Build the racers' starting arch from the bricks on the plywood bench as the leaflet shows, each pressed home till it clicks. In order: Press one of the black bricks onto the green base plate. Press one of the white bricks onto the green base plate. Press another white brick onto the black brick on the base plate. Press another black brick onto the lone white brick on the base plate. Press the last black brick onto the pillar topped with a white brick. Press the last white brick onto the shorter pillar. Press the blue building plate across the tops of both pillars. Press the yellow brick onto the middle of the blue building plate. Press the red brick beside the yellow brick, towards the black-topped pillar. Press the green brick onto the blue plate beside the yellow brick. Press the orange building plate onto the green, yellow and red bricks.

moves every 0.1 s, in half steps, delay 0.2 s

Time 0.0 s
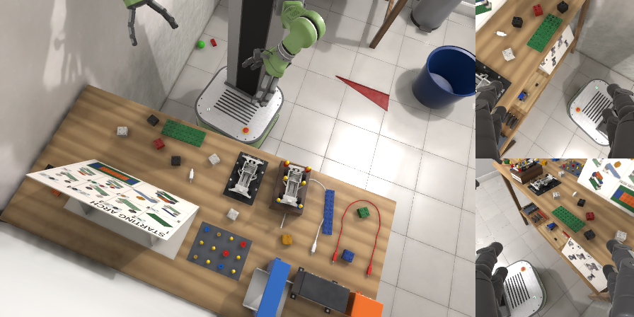C569 R438712439539566437414503450126t518426647i518574647m482574647r482426647e480700503 L522719398450586487482505598126t518574647i518426647m482426647r482574647e552704473

hold
L502500499
L505502495499500498500
L511506489495500495500
L518510478490500489500
L527512468488500484500
L537514460484502481500
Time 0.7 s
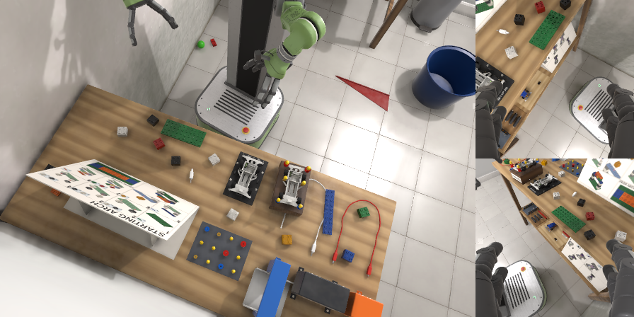C569 R438712439540566437414503450126t518426647i518574647m482574647r482426647e480700503 L524720396453587484482508598126t518574647i518426647m482426647r482574647e552705472

L546516452481502476500
L554516444481502472500e501500482
Re502498501 L563512436478502467500e501496482
L573506428475504462500
L580500424472504457500
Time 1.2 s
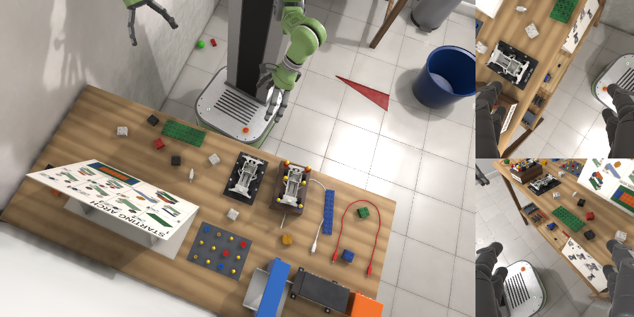C569 R438712439540566436414503450126t518426647i518574647m482574647r482426647e480699503 L536724383471591471488526596126t518574647i518426647m482426647r482574647e552706468

L588492418472504451500
L594482413471506447500
L598468412470508442500
L600454413469508438500
L600438413470510432500
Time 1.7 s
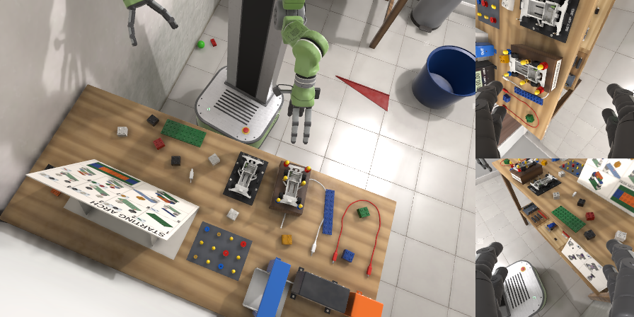C569 R438712439539566436414503450126t518426647i518574647m482574647r482426647e480699503 L560723360507586449510550586126t518574647i518426647m482426647r482574647e552707460

L595422414472510428500
L587406415473512424500
L575392419476512419500
L564378422477512415500
L547368426478514411500
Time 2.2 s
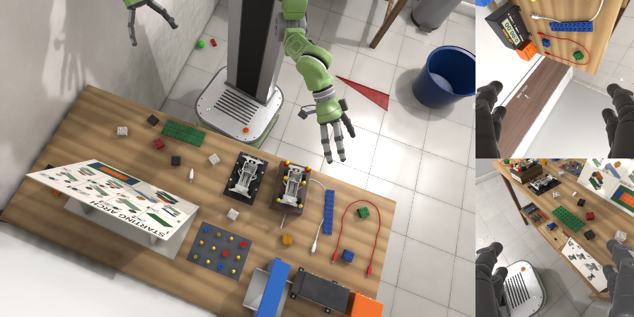C569 R438712439539566437414503450126t518426647i518574647m482574647r482426647e480699503 L586702336546552428553549569126t518574647i518426647m482426647r482574647e552708449

L526362432481514410500
L502360436483514409500
L481360441484514405500
L461368446486514403500
L439380449489514402500
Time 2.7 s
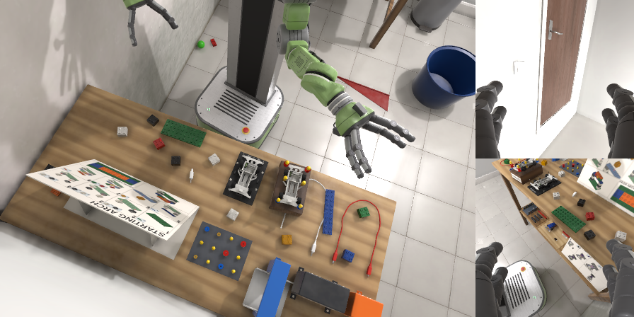C569 R438712439539566437414503450126t518426647i518574647m482574647r482426647e480699503 L594665316555494417583500556126t518574647i518426647m482426647r482574647e554708436

L422394452491514402500
L409410455493514403500
L399426459493514401500
L394446462494512399500e507422483
L380456460494514384500e509434465
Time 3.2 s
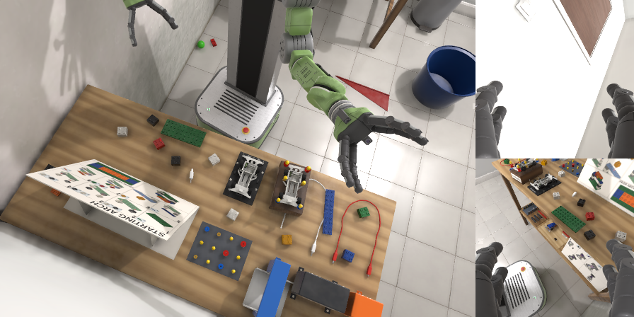C569 R438712439539566437414503450126t518426647i518574647m482574647r482426647e480699503 L575636302519453414560437549126t518574647i518426647m482426647r482574647e555704424

L361476446502516370500
L380514447507514380500
L413538462504514398500e514462454
L435546472502514407500
L449554480503514410500
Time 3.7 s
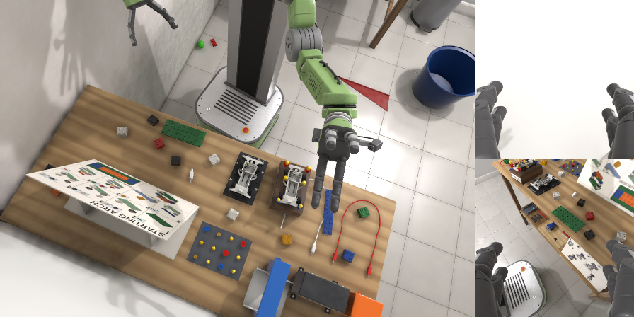C569 R438712439539566437414503450126t518426647i518574647m482574647r482426647e480700503 L546633291466458416489413548126t518574647i518426647m482426647r482574647e557690415

R501498504 L464564488506516415500
L479568494507516419500
L494570500509516426500
L505568503510516430500
L516566508511518435500
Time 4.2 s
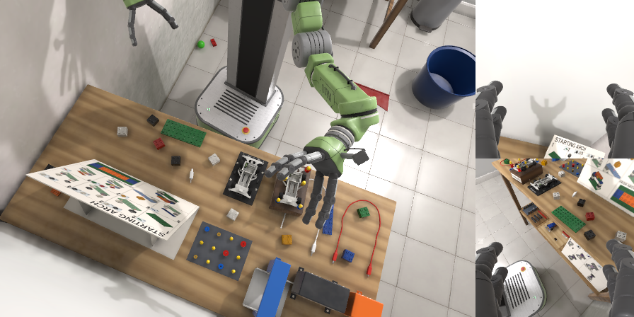C569 R438712439539566437414503450126t518426647i518574647m482574647r482426647e480700503 L535651286437502422436442550126t518574647i518426647m482426647r482574647e561682405

L525562515512518439500
L532554519512516445500
L536546520513514452500
L536540522511514457500
L534534521512512462500
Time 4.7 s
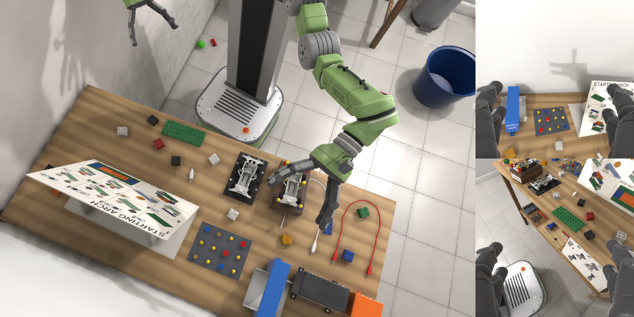C569 R438712439539566437414503450126t518426647i518574647m482574647r482426647e480700503 L541669289440545434421479557126t518574647i518426647m482426647r482574647e563675399

L532526521511510468500
L530520518509508473500
L524514517508508479500
L519508513506506485500
L512506509505504491500
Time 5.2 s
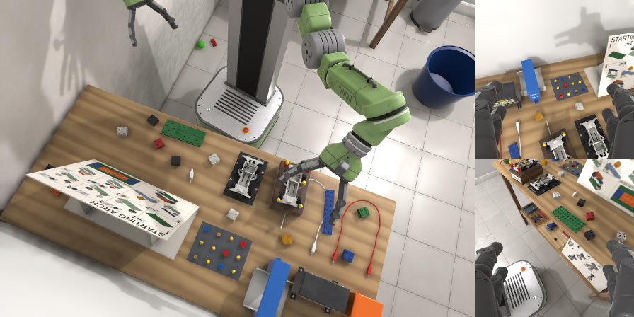C569 R438712439539566437414503450126t518426647i518574647m482574647r482426647e480700503 L551678294451567445423497564126t518574647i518426647m482426647r482574647e565671396

Le493458517
L499498504501500498500
L499498504
hold
hold
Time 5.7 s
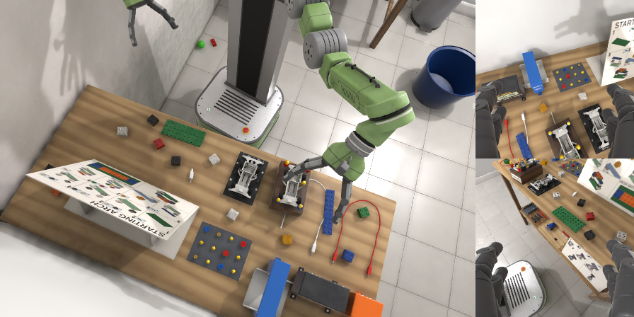C569 R438712439539567437414503450126t518426647i518574647m482574647r482426647e480700503 L553680295454572448425500566126t518574647i518426647m482426647r482574647e565669395

hold
hold
L498496506
L498494506
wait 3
R493506494501494504500t500505500i500495500m500495500r500505500
R486512484504488509500t500510500i500490500m500490500r500510500
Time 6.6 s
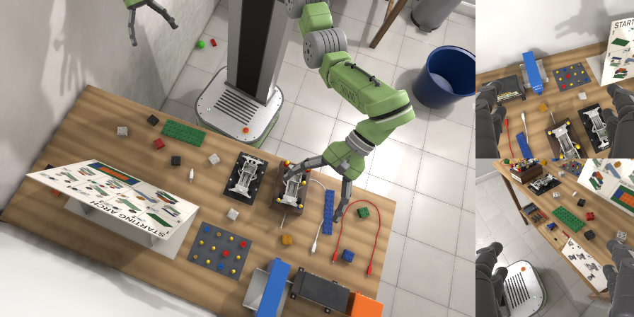C569 R438712439539566437414503450126t518426647i518574647m482574647r482426647e480700503 L553679296454572448425500566126t518574647i518426647m482426647r482574647e565669395

R479516472507482514500t500511500i500489500m500489500r500511500
R475516460506478518500t500510500i500489500m500489500r500511500
R474514450505476522500t500507500i500489500m500489500r500511500
R479512440506474524500t500506500i500489500m500489500r500511500
R485508434503472526500t500505500i500489500m500489500r500511500
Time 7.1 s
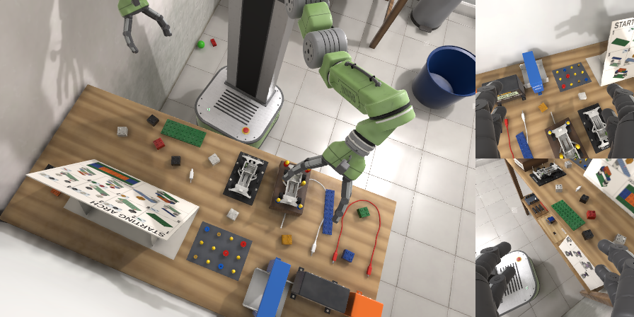C569 R434715433540573444421497439107t518438647i518561647m482561647r482439647e471700500 L553679296454572448425500566126t518574647i518426647m482426647r482574647e565669395

R489502431502472525500t500506500i500489500m500489500r500511500
R496496429502472525500t500507500i500489500m500489500r500511500
R504492424499472527500t500508500i500489500m500489500r500511500
R510488422497472526500t500509500i500489500m500489500r500511500
R517484420497472526500t500509500i500495500m500495500r500505500
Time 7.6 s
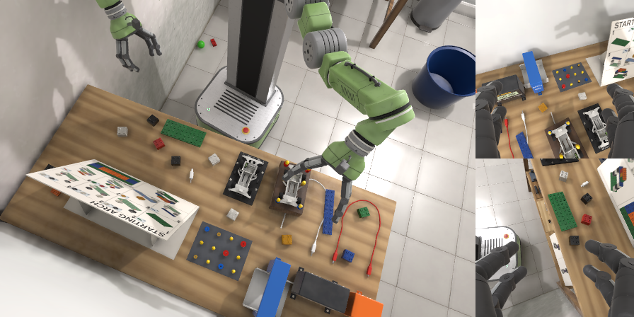C569 R431717415536583458442484420081t518448647i518545647m482545647r482455647e458699489 L553679296454572448425500566126t518574647i518426647m482426647r482574647e565669396

R527478420495472526500t500509500i500495500m500495500r500505500
R533474422494472523500t500509500
R535474431492476521500t500503500i500492499m500492499r500508499
R534476443493478517500t500513497i500477494m500477494r500523494
R530480458494484513500t500502499i500498499m500498499r500502499
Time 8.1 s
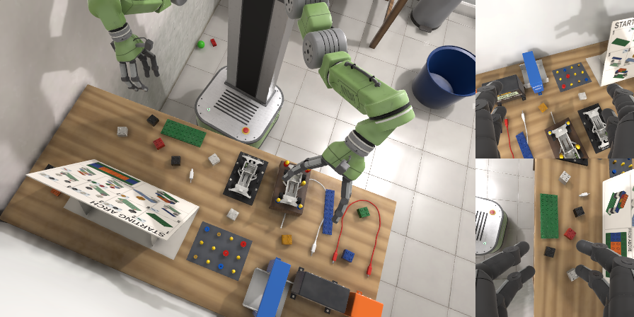C569 R436713392526590464470472409057t518462647i518535647m482535647r482465647e453695473 L553680296454572448425500566126t518574647i518426647m482426647r482574647e565669396

R522484473495488509500t500501500i500506501m500506501r500494501
R511492489t500497501
R502496499
hold
hold
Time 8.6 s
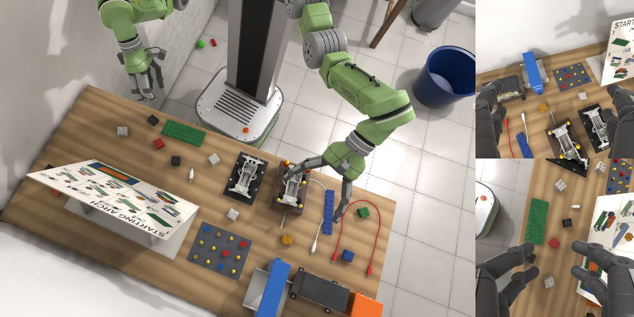C569 R443709381521591464487467407048t518467646i518531646m482531646r482469646e454692465 L553680296454572448425500566126t518574647i518426647m482426647r482574647e565669396

hold
hold
R498498506
L499498504
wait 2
R499500504499500502500
R495506505500498506500
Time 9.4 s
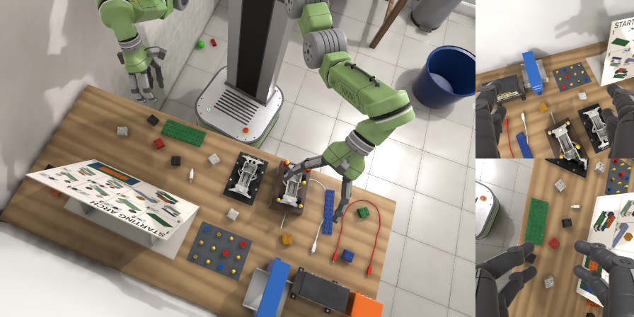C569 R443709382521591464486466407050t518467646i518533647m482533647r482467647e454692466 L553680296454572448425500566126t518574647i518426647m482426647r482574647e565670396

R488518507501494513500
R479530509503492521500
R467540514506488531500
R457548520508482541500
R450554526511474551500
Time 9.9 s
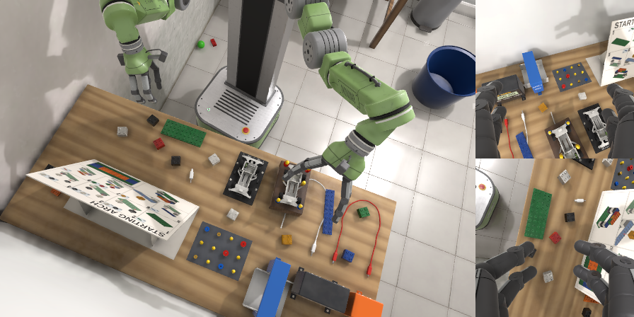C569 R440713383513593466493466406050t518467646i518533647m482533647r482467647e456693467 L553680296454572448425500566126t518574647i518426647m482426647r482574647e565670396

R440552532517468560500
R434548538525462569500
R429536543531454579500
R426520544539444585500
R429500541552436592500
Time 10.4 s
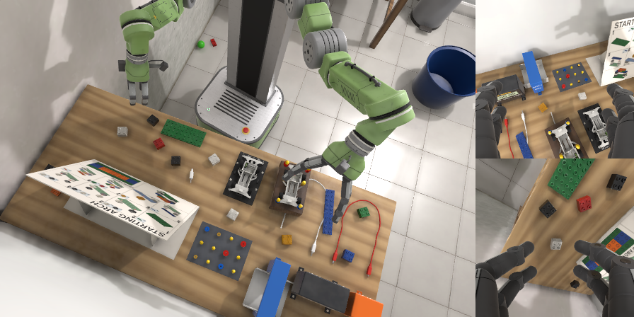C569 R424727390474594477531486406050t518467646i518533647m482533647r482467647e460697473 L553680296454572448425500566126t518574647i518426647m482426647r482574647e565670396

R439478534563432599500
R459454520573426606500
R489436503584422613500e516506564 Le501502498
R522422481588424619500
R554416459582428619500
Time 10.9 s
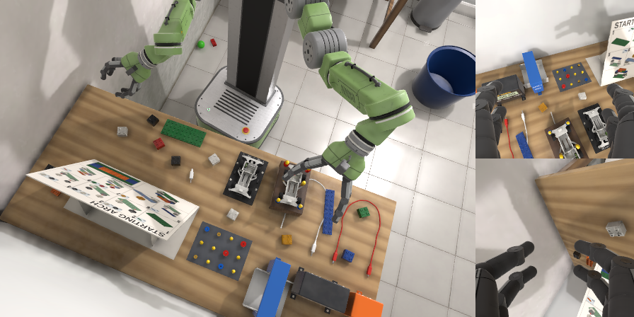C569 R406724399417553481555568452050t518467646i518533647m482533647r482467647e466702486 L553680296454572448425500566126t518574647i518426647m482426647r482574647e565670396

R580416441568432611500
R589420429546438593500
R588428424526444573500
R587438424516446556500
R585454430515446545500
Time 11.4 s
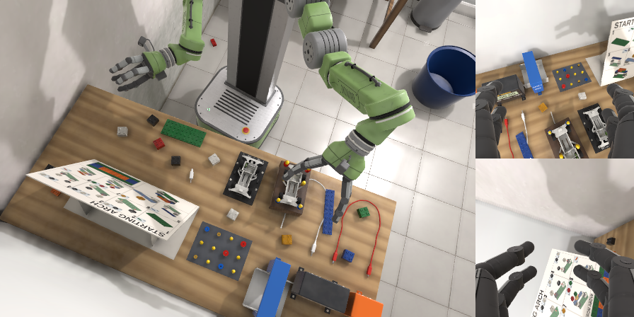C569 R421701385422489439468591525050t518467646i518533647m482533647r482467647e468702500 L553680296454572448425500566126t518574647i518426647m482426647r482574647e565670395

R587472438520446543500
R586492450525448540500
R583510462530452537500
R574528472534458534500
R563544482539460533500
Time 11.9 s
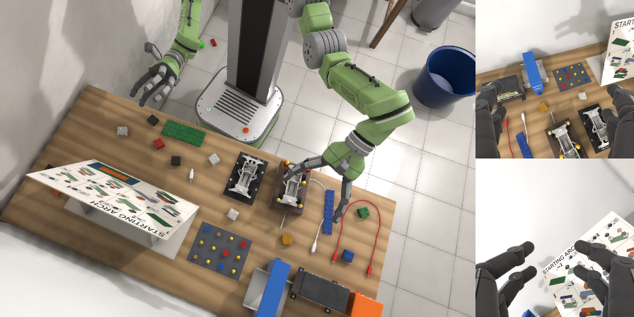C569 R445691365468478408423563512050t518467646i518533647m482533647r482467647e468702500 L553680296454572448425500566126t518574647i518426647m482426647r482574647e565670395

R549554494541464532500e501474498
R536564505542470530500e501492498
R521576514547478527500
R511570522545480524500e499488496
R501568529543484524500e499494496
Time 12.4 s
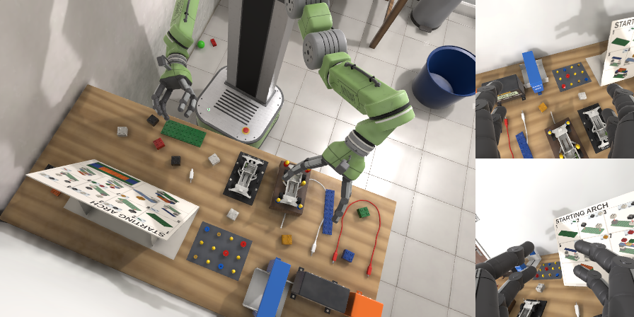C569 R462705361503508400406535500050t518467646i518533647m482533647r482467647e468696500 L553680296454572448425500566126t518574647i518426647m482426647r482574647e565670395

R491564535541488523500
R484558537538492520500
R480550538535494518500
R478544537533496517500
R478536536529498514500
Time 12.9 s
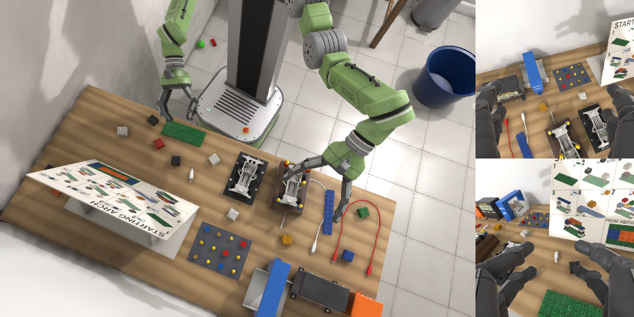C569 R462724368509547412401514497050t518467646i518533647m482533647r482467647e468693500 L553680296454572448425500566126t518574647i518426647m482426647r482574647e565670395

R479526532524500512500
R480522528518500509500
R484516523514500508500
R490508516509500505500
R495502509
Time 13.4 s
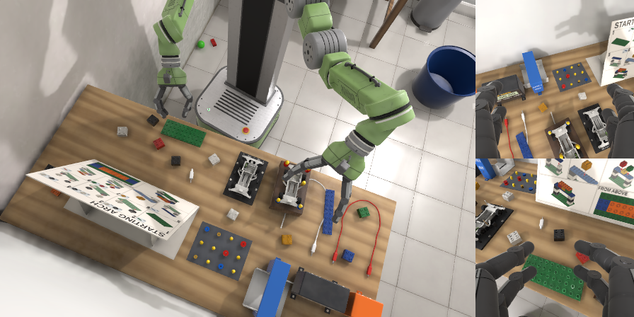C569 R456734377504567426400502497050t518467646i518533647m482533647r482467647e468691500 L553680296454572448425500566126t518574647i518426647m482426647r482574647e565670395

R499500504502500501500
hold
R499498502
hold
R500500494
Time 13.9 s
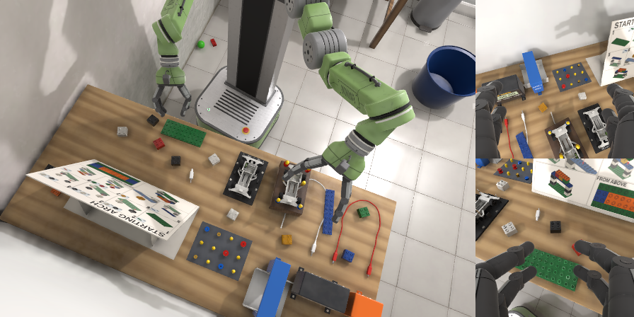C569 R455736379502571430400500497050t518467646i518533647m482533647r482467647e468690499 L553680296454572448425500566126t518574647i518426647m482426647r482574647e565670395

R500500475
R500504452
R502512432
R501524418
R503536412
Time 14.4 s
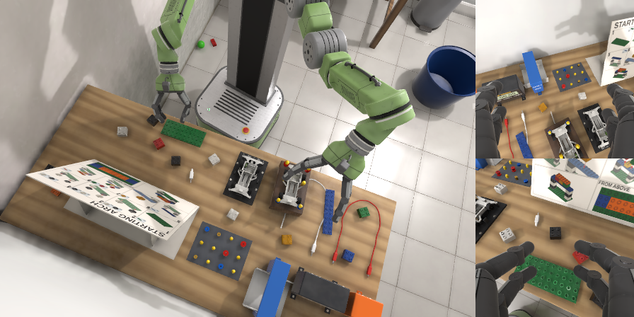C569 R455737372502571429400500497050t518467646i518533647m482533647r482467647e467691494 L553679296454572448425500566126t518574647i518426647m482426647r482574647e565670395

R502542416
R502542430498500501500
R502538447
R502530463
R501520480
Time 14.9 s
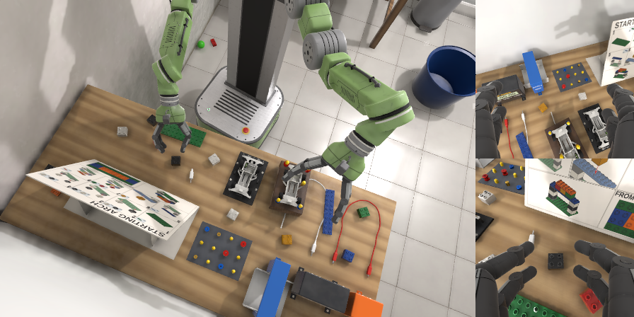C569 R456747349502571429400500497050t518467646i518533647m482533647r482467647e464691471 L553680296454572448425500566126t518574647i518426647m482426647r482574647e565670395

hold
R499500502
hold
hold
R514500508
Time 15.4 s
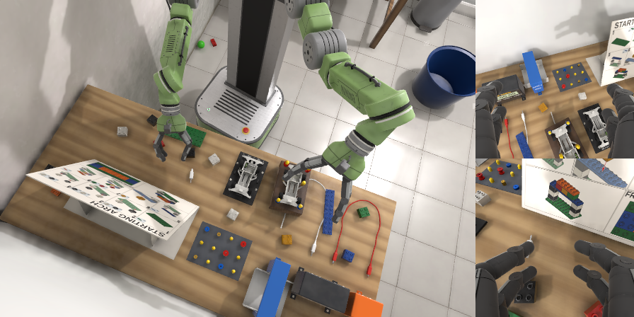C569 R456751345502570429400500497050t518467646i518533647m482533647r482467647e464690465 L553680296454572448425500566126t518574647i518426647m482426647r482574647e565670396

R531504516
R547518525501502498500e515514521
R557530528e517516521
R538536520e512512509
R514534508t500502500i500497500m500497500r500503500e503508497
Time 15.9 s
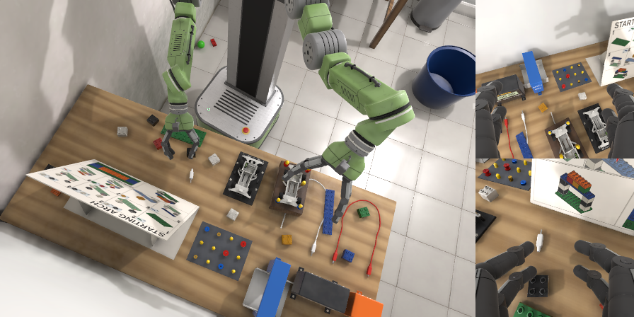C569 R464754348502571429400500498050t518467646i518533647m482533647r482467647e466692468 L553680296454572448425500566126t518574647i518426647m482426647r482574647e565670395

R501528502t500508500i500491500m500491500r500509500 Le498494499
R498520501t500506500i500495500m500495500r500505500
R498512501t500509498i500487497m500487497r500513497
R499508504t500501500i500498500m500498500r500502500
Rt500504500i500496500m500496500r500504500
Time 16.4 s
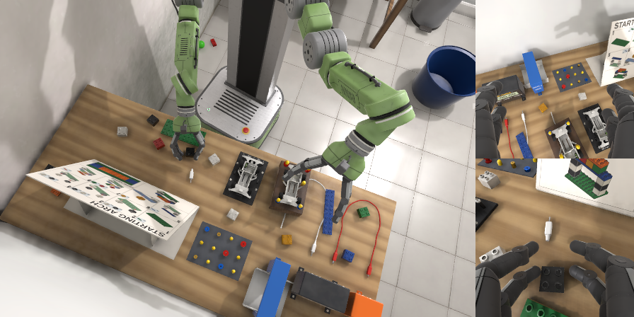C569 R467762350502571429400500498038t518473646i518527647m482527647r482473647e467693468 L553680296454572448425500566126t518574647i518426647m482426647r482574647e565669396

Rt500502501m500502501r500498501
Rt500501500i500497500m500497500r500503500
Rt500511496i500481493m500480493r500520493
Rt500523490i500467484m500465484r500535484
Rt500521491
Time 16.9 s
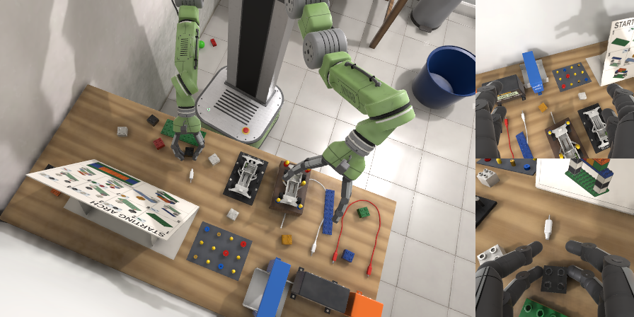C569 R467762350502571429400500498027t518478646i518521646m482523646r482477646e467694468 L553680296454572448425500566126t518574647i518426647m482426647r482574647e565670396

Rt500491504i500515506m500500501r500500501
Rr500499501
hold
R499498502
hold
